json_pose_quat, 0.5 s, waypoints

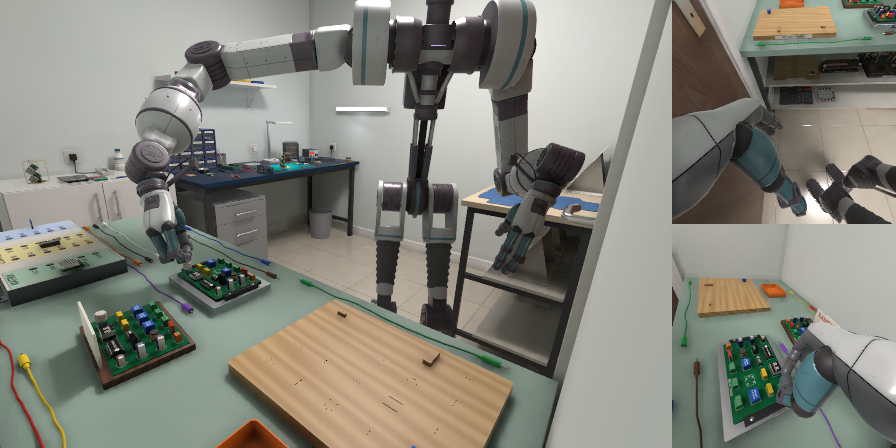R 467 -575 58, -9 34 -94, 97 22 -1, 0, tips 24 48 134, 28 66 136, 9 54 93. L 256 188 50, -40 -26 -88, -91 25 34, 119, tips 21 14 152, 30 -130 154, 6 -130 154. Base. Camera 1132 -182 376, -95 -8 -31, -9 100 2
{"right": {"position": [0.467, -0.575, 0.058], "rotation": [0.142, -0.614, -0.769, -0.108], "gripper": 0.000, "thumb": [0.024, 0.048, 0.134], "index": [0.028, 0.066, 0.136], "middle": [0.009, 0.054, 0.093]}, "left": {"position": [0.256, 0.188, 0.050], "rotation": [0.246, 0.613, -0.750, -0.026], "gripper": 0.119, "thumb": [0.021, 0.014, 0.152], "index": [0.030, -0.130, 0.154], "middle": [0.006, -0.130, 0.154]}, "base": [0.000, 0.000, 0.000]}

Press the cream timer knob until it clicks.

{"right": {"position": [0.467, -0.575, 0.048], "rotation": [0.141, -0.614, -0.769, -0.108], "gripper": 0.001, "thumb": [0.024, 0.050, 0.133], "index": [0.028, 0.064, 0.135], "middle": [0.009, 0.054, 0.089]}, "left": {"position": [0.256, 0.186, 0.049], "thumb": [0.021, 0.013, 0.152]}}
